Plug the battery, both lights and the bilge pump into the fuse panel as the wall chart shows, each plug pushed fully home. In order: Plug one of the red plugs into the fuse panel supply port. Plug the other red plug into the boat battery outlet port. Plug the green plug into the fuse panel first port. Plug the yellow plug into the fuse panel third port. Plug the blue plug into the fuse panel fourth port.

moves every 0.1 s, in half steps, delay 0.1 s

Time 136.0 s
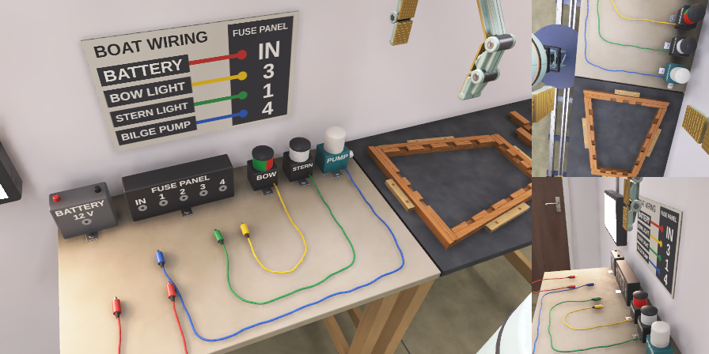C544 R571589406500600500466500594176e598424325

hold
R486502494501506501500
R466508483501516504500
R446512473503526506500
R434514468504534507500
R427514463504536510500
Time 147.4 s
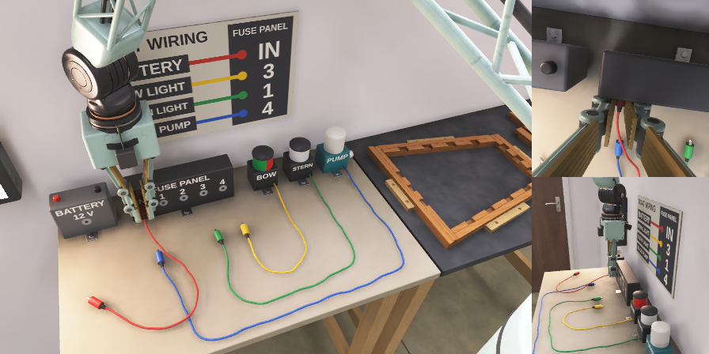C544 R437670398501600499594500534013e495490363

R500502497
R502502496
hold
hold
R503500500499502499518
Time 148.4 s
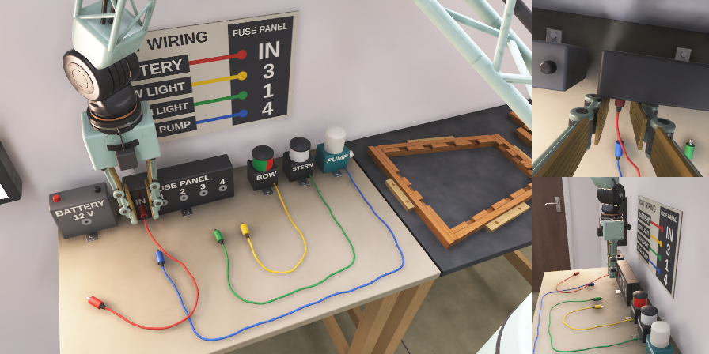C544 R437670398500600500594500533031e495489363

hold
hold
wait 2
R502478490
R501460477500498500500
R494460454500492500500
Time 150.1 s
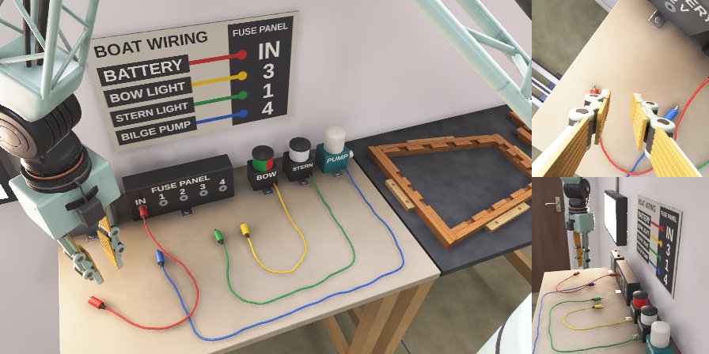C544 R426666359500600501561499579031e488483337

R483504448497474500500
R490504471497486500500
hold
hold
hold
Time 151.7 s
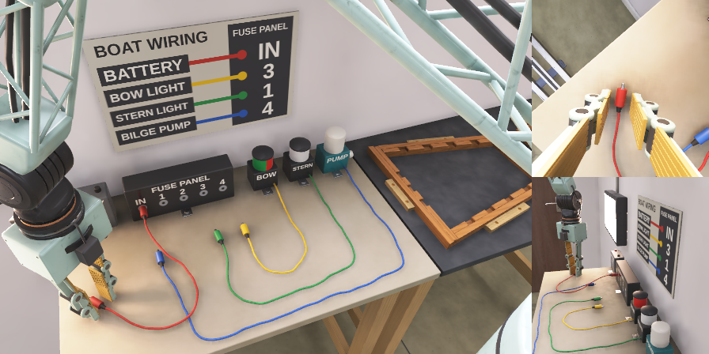C544 R424678350500600500547500588031e480491332

hold
hold
hold
hold
hold
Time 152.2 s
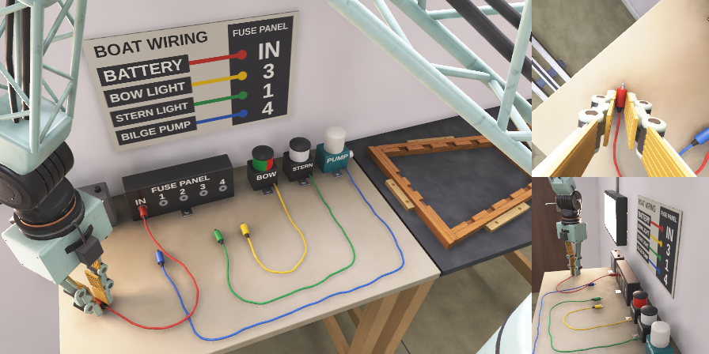C544 R424678350500600500547500588014e480491332

hold
hold
R495482510500502500500
R492466521500508500500
R488464535500520500500
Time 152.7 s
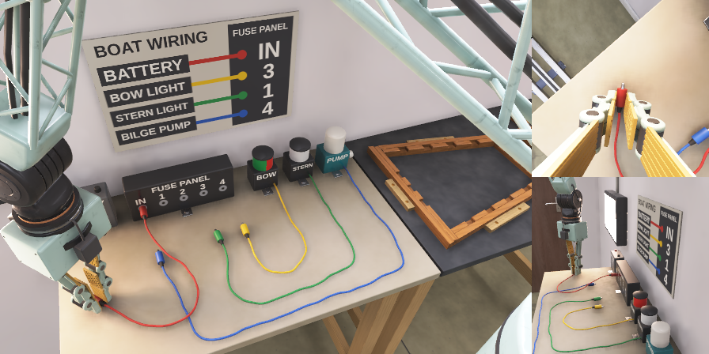C544 R423676351500600500548500588013e481490332

R483476544500532500500
R480488550499538499500
R479494554500538500500
R477500553501536501500
R480498553501536501500
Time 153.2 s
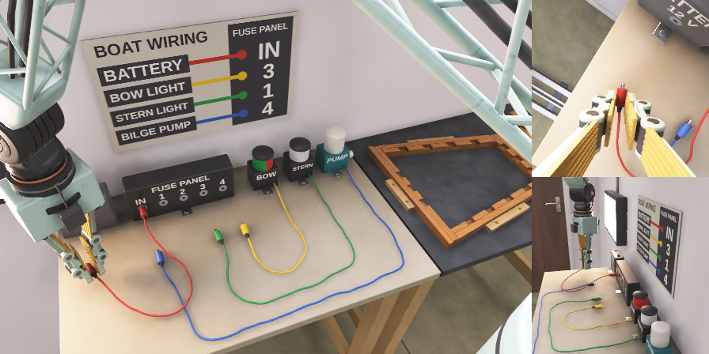C544 R419671364501600499573500568013e483490339

R479498554501538501500
R479498554501538501500
R479498554503536500500
R480498553504534502500
R482500546503520503500
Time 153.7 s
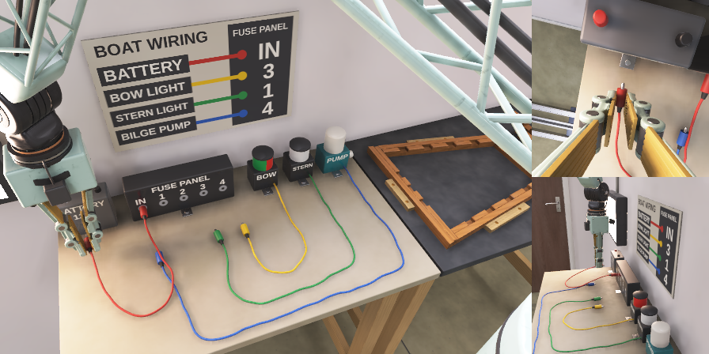C544 R413670379501600499592499539013e483495348

R487500536501506501500
R492500521
hold
hold
hold
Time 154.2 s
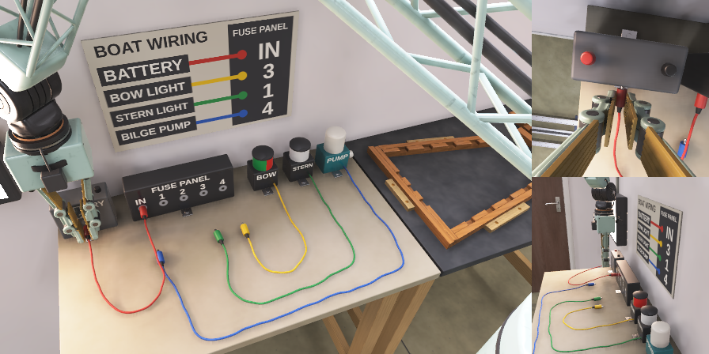C544 R411670385500600500594500533013e482499352

hold
R498500504
R497500508
R495500510
R497500508
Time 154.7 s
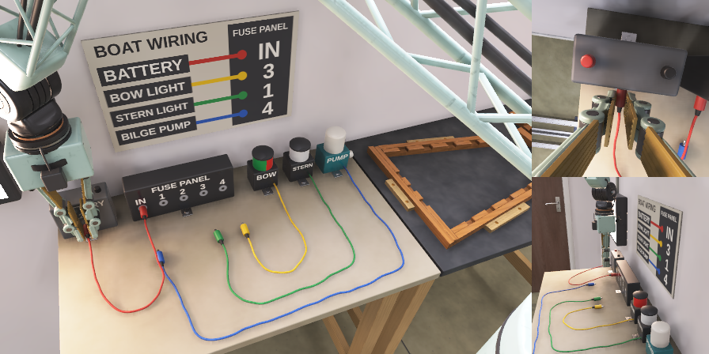C544 R410670386500600500594500533013e482499352

R497500511
R495500512
R495500512
R495502515
R492502518
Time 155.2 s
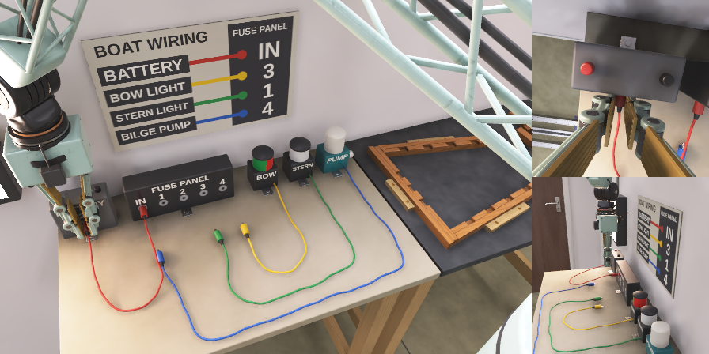C544 R410670388501600499594499534013e482500353

R492502518
R494502514
hold
hold
R498502504
R500502497
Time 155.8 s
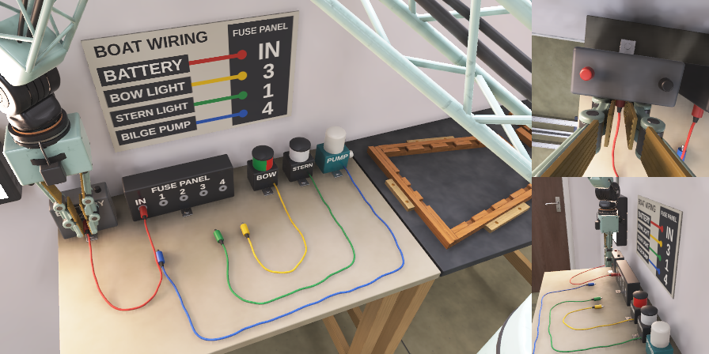C544 R409670389501600499594499533013e482501354

R502500496
hold
hold
R503500500500500500518
R501500501
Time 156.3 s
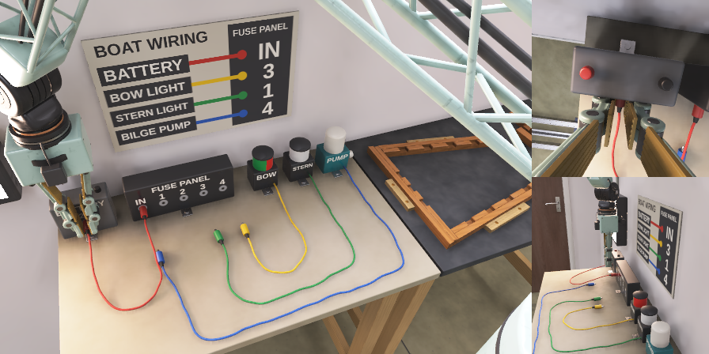C544 R409670389500600500594500534013e482500353

hold
hold
R500500500
hold
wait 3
R503480495
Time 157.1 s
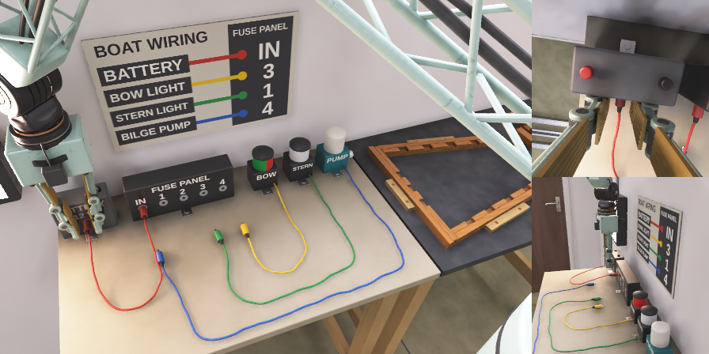C544 R409670389500600500594500534031e482500353

R515462489
R542460490
R570476494
R591492499
R599500503499496499500
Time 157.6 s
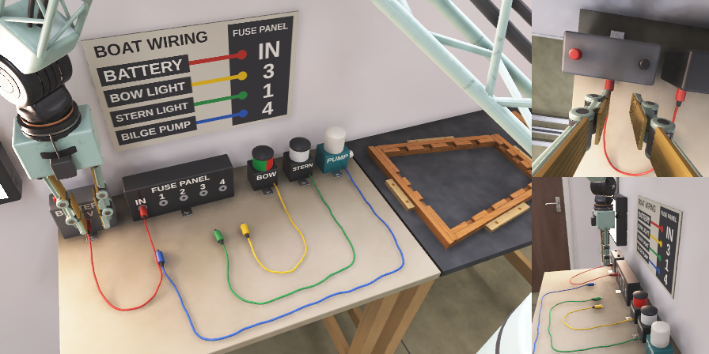C544 R418663387499600500594501534031e488490352

R599508503
R599508503499496496500
R598506504499494496500
R599508505
R599508505499496496500
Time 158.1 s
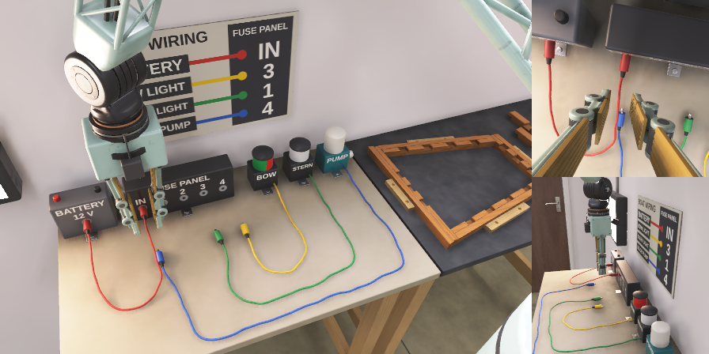C544 R445665387498600500593501537031e500479356

R599506503499494496500
R596506502
R591506502500496497500
R574506501
R554504503500498494500
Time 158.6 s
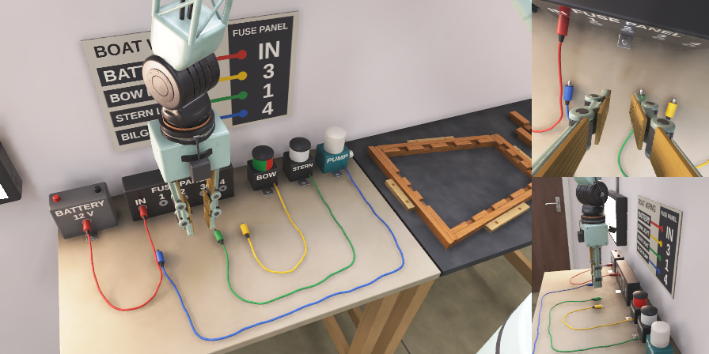C544 R469666388498600500591502541031e510473361

R528502502
hold
hold
hold
R499500501500500500500
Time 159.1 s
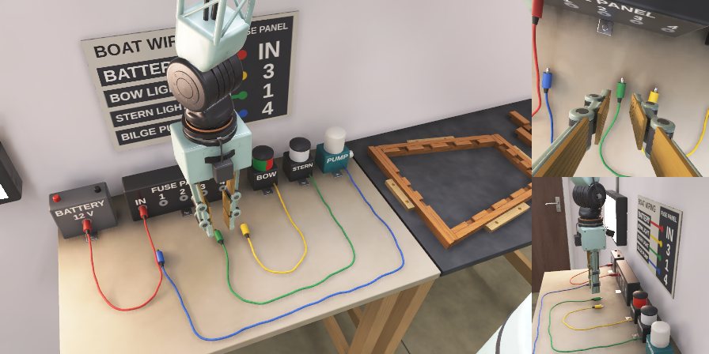C544 R479667388500600500591500542031e512472363

hold
R500508500
R500522500
R500536500500498500500
R500542500
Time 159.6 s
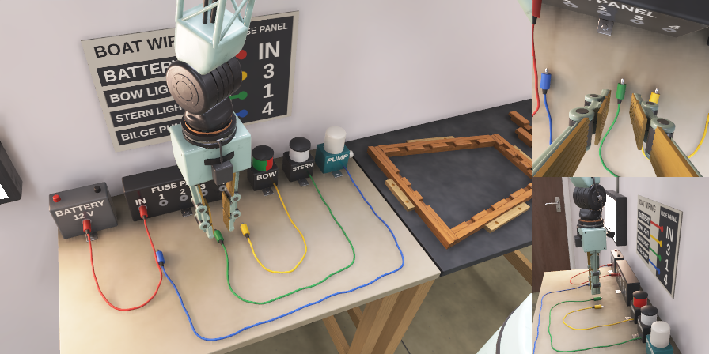C544 R478669388500600500591500542031e511473364

R500540500
R500530500
R501518499
R501508499
R500502500
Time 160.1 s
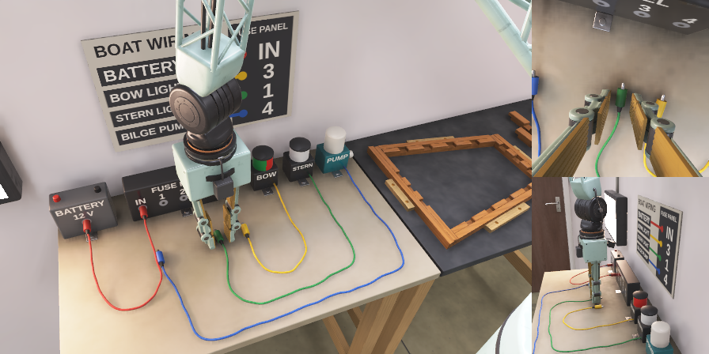C544 R478678388500600500590500543031e506481367

hold
hold
R500500500500500500469
hold
hold
hold
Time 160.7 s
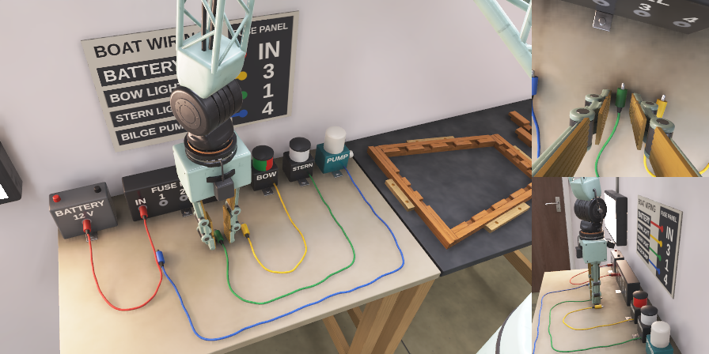C544 R478678388500600500590500543025e506481367

hold
hold
hold
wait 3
R495482507
R485466516500502500500
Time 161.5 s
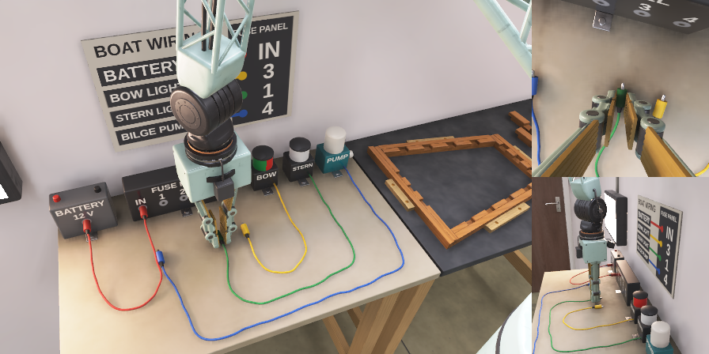C544 R478678388500600500590500543013e506481367

R461462519500506500500
R435474518499508499500
R416486517499508499500
R409494515500508500500
R416500517503508503500
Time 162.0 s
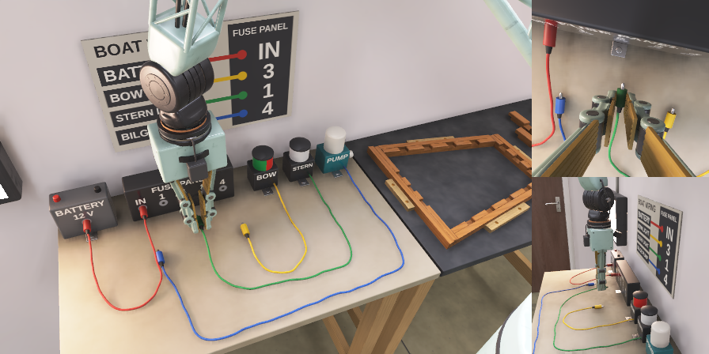C544 R466671392501600499593499538013e506479364

R430498517501508504500
R454500520
R475500523
R491500516
hold
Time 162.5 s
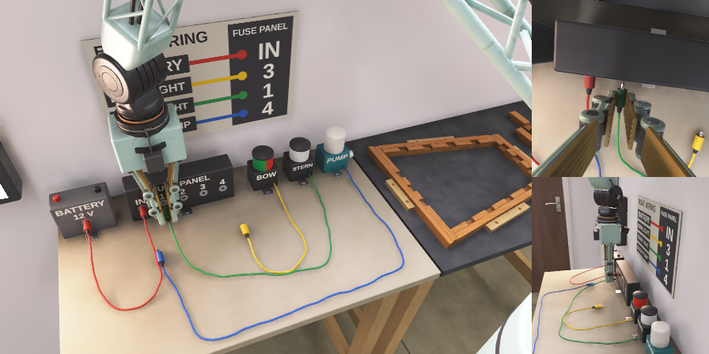C544 R449670398501600499594499533013e500485364

hold
R500500497503500500500
hold
hold
R500500503
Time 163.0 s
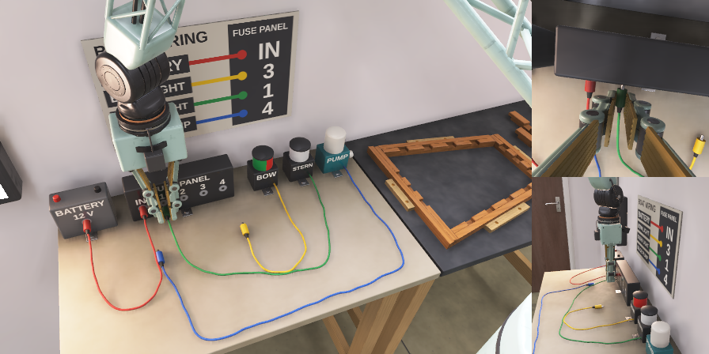C544 R449670398500600500594500533013e500485364

R498500507
R497500508
R495500510
R497500511
R497500511
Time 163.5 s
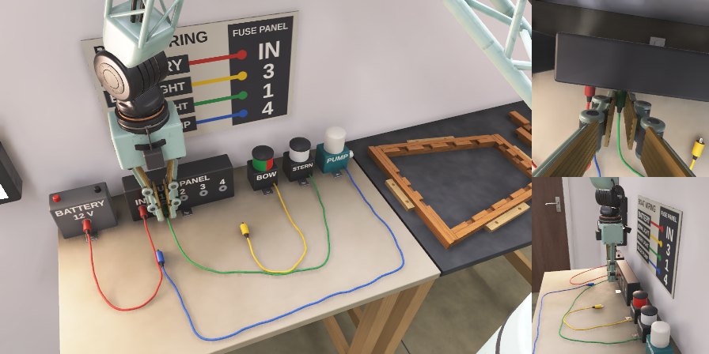C544 R449670400500600500594500533013e500485365

R495500512
R494500514
R493500517
R492502518
R493500517
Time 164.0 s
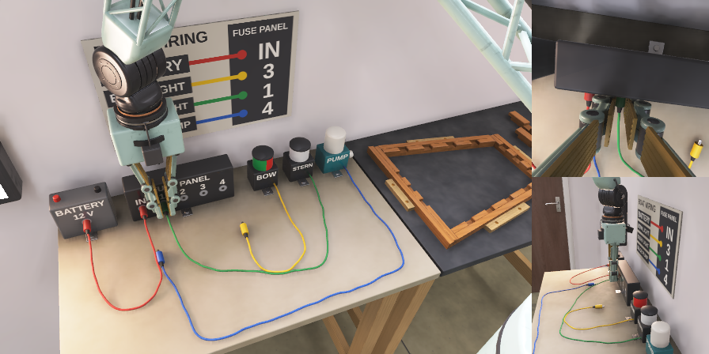C544 R448670402501600499594499533013e500486366

R495502515
hold
hold
R497500505
R500502497
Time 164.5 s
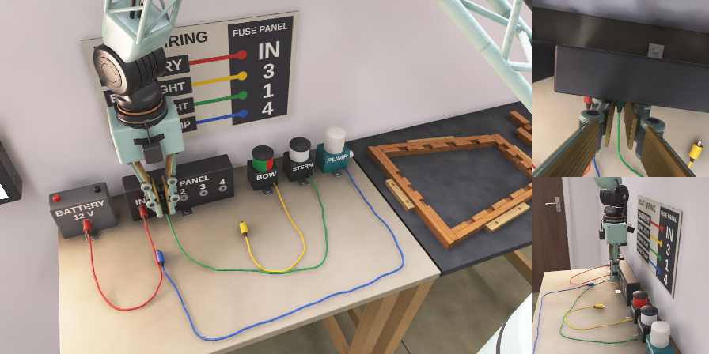C544 R448670402501600499594500533013e500487367

hold
R501500499
hold
hold
R501500501500500500518
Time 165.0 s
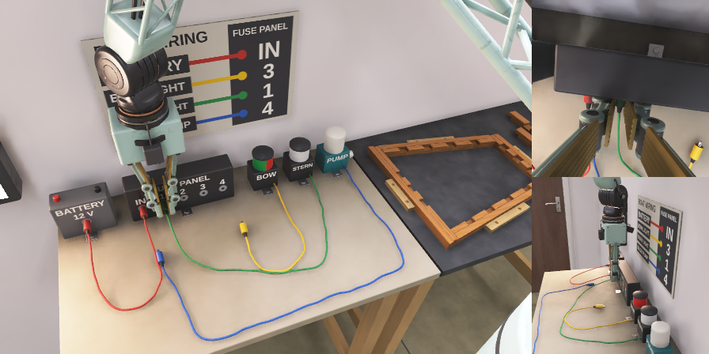C544 R448670402500600500594500533013e500486366

hold
R500500503
hold
hold
hold
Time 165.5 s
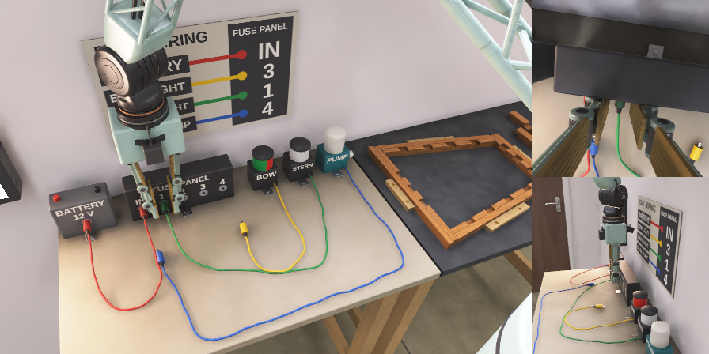C544 R448670403500600500594500533031e500486367

R503480495
R512464486
R538462482
R563476481500502500500
R583494482499504499500
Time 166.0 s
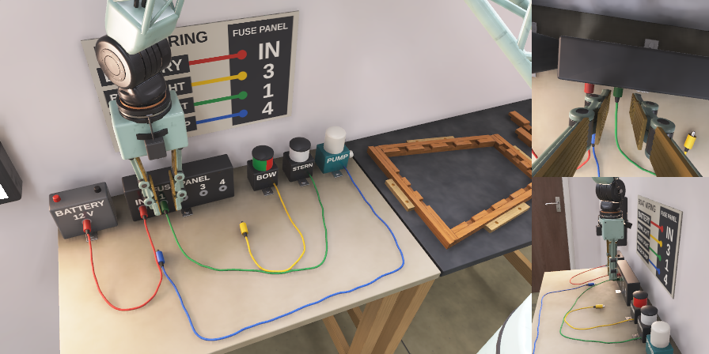C544 R451665400500600500594500533031e504480364

R593502484499504499500
R594510485499504499500
R594510485500504497500
R591510485499504496500
R584510486499504496500
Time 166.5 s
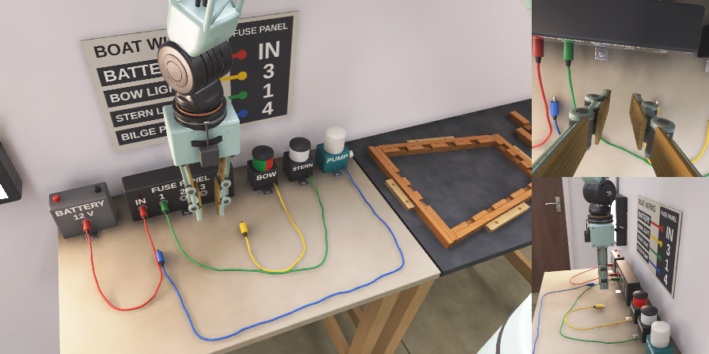C544 R473665396498600500595501530031e514472366

R570508488499504496500
R553506490
R527504494
hold
hold
